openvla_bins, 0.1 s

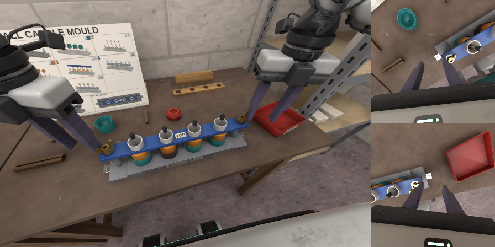R 217 -22 373, 0 67 74, 99 9 -8, 54. L -244 50 308, 0 67 74, 99 10 -9, 54. Base. Camera 1171, 0 -67 -74

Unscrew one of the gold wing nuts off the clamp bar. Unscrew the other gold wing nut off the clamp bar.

121 124 131 128 131 130 107 134 132 125 128 130 129 109 128 128 128
